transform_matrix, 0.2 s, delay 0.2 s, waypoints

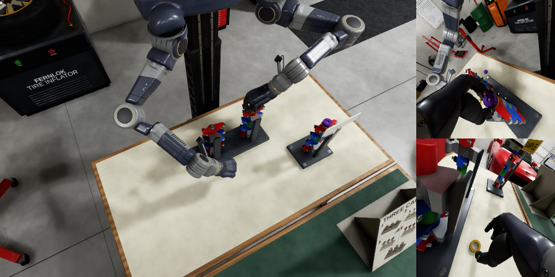R 452 -174 69, -17 4 -98, 25 97 0, 33, tips 15 14 124, 15 80 126, 6 44 74, -10 41 66, -21 39 60. L 332 20 240, 0 0 -100, 34 94 0, 23, tips 19 -28 124, 23 -70 125, 5 -63 124, -10 -41 57, -22 -41 51. Base. Camera 819 -413 1094, -45 21 -87, 45 89 -2
right matrix: -0.954 0.250 -0.167 0.452 0.247 0.968 0.042 -0.174 0.173 -0.001 -0.985 0.069; gripper: 0.033; thumb: 0.015 0.014 0.124; index: 0.015 0.080 0.126; middle: 0.006 0.044 0.074; ring: -0.010 0.041 0.066; little: -0.021 0.039 0.060
left matrix: -0.941 0.337 0.002 0.332 0.337 0.942 0.000 0.020 -0.002 0.000 -1.000 0.240; gripper: 0.023; thumb: 0.019 -0.028 0.124; index: 0.023 -0.070 0.125; middle: 0.005 -0.063 0.124; ring: -0.010 -0.041 0.057; little: -0.022 -0.041 0.051
base: 0.000 0.000 0.000

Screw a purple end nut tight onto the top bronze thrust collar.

right matrix: -0.955 0.246 -0.169 0.451 0.243 0.969 0.040 -0.174 0.173 -0.003 -0.985 0.070; middle: 0.006 0.044 0.075; ring: -0.010 0.041 0.065; little: -0.022 0.039 0.060
left matrix: -0.920 0.392 0.001 0.326 0.392 0.920 0.003 0.021 0.000 0.003 -1.000 0.240; gripper: 0.000; thumb: 0.013 -0.057 0.112; index: 0.021 -0.050 0.119; middle: 0.006 -0.053 0.119; ring: -0.010 -0.041 0.056; little: -0.021 -0.041 0.052
